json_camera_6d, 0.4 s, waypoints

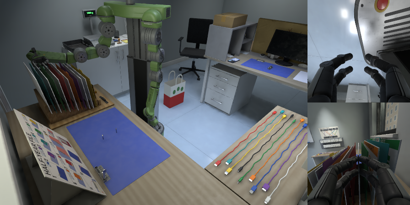R -680 -221 1176, 64 42 -64, -76 40 -50, 0, tips 18 -8 146, 18 7 146, -18 7 147, -18 -8 146. L 21 240 1768, 25 65 71, -71 -37 59, 29, tips 18 23 146, 18 -22 147, -18 -22 147, -18 22 147. Base. Camera 1576, 1 -84 -55
{"right": {"position": [-0.680, -0.221, 1.176], "rotation": [-0.045, -0.810, -0.585, -0.764, 0.405, -0.502], "gripper": 0.000, "thumb": [0.018, -0.008, 0.146], "index": [0.018, 0.007, 0.146], "middle": [-0.018, 0.007, 0.147], "ring": [-0.018, -0.008, 0.146]}, "left": {"position": [0.021, 0.240, 1.768], "rotation": [-0.654, 0.657, -0.374, -0.714, -0.375, 0.591], "gripper": 0.029, "thumb": [0.018, 0.023, 0.146], "index": [0.018, -0.022, 0.147], "middle": [-0.018, -0.022, 0.147], "ring": [-0.018, 0.022, 0.147]}, "base": [0.000, 0.000, 0.000]}

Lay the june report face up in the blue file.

{"right": {"position": [-0.682, -0.232, 1.169], "rotation": [-0.045, -0.810, -0.585, -0.764, 0.405, -0.502], "gripper": 0.000, "thumb": [0.018, 0.020, 0.129], "index": [0.018, -0.030, 0.120], "middle": [-0.018, -0.030, 0.120], "ring": [-0.018, 0.030, 0.119]}, "left": {"position": [0.021, 0.241, 1.768], "rotation": [-0.655, 0.657, -0.374, -0.714, -0.375, 0.591], "gripper": 0.029, "thumb": [0.018, 0.023, 0.147], "index": [0.018, -0.023, 0.147], "middle": [-0.018, -0.023, 0.147], "ring": [-0.018, 0.023, 0.147]}, "base": [0.000, 0.000, 0.000]}
